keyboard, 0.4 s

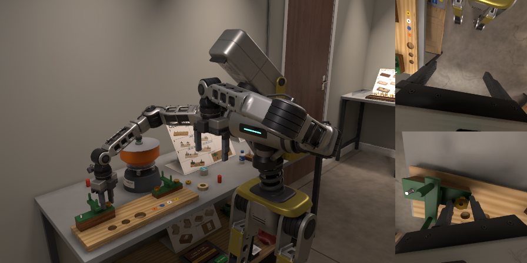R -394 678 1147, 0 100 0, 39 0 92, 39. L 33 380 946, 0 100 0, 68 0 -74, 110. Base. Camera 773, -1 31 95, 100 3 0

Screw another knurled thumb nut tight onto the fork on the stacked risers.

R> x39
